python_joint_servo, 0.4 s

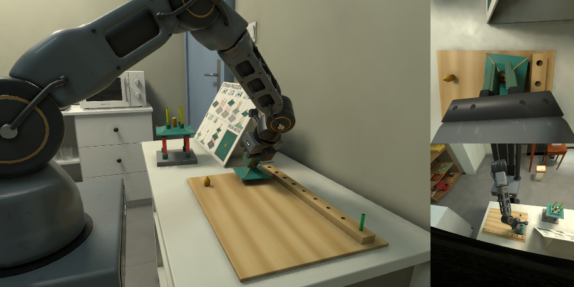R joints -20 50 86 51 49 64, 534 288 64, -10 59 -80, 99 17 1, 14. Torso joints 451. Base. Camera 211 -394 320, 29 92 -27, 96 -30 0
arm.servo_j([-0.346, 0.865, 1.502, 0.884, 0.862, 1.119])
arm.gripper.move(0.014)
torso.move(0.451)
base.move(0.000, 0.000, 0.000)

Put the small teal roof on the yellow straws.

arm.servo_j([-0.403, 0.714, 1.534, 0.824, 0.913, 1.265])
arm.gripper.move(0.000)
